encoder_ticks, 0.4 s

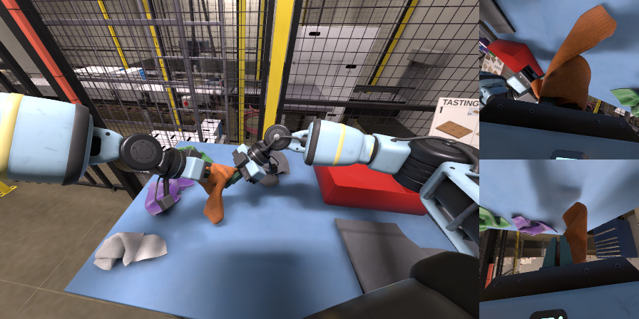R joints 110 42 -89 97 -62 49 -59, 530 -61 142, 0 74 -67, -98 -13 -14, 5. L joints 150 18 -134 105 152 -11 173, 517 -36 186, 19 -69 -69, 70 59 -40, 11. Torso joints 404. Base. Head -14 40. Camera 197 -21 518, 74 -19 -65, -25 -97 0
3299,2521,1031,3151,1338,2611,1377,5,3757,2253,528,3246,3783,1923,4022,11,404,0,0,2048,1886,2506

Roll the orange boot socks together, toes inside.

3212,2558,1087,3174,1415,2515,1292,0,3847,2145,481,3188,3838,1806,4023,11,405,0,0,2048,1886,2506
